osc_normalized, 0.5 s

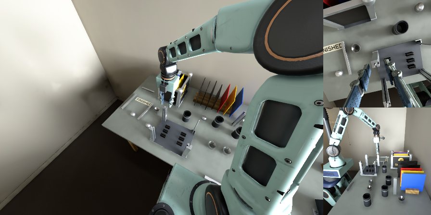R 365 339 218, 1 1 -100, 0 -100 -1, 40. Base. Head 28 52. Camera -14 170 698, 54 29 -79, 47 -88 0

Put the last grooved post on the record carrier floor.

[0.301, -0.691, 0.058, -0.001, -0.005, 0.007, 0.25, 0.000, 0.000, 0.000, 0.000, 0.000]
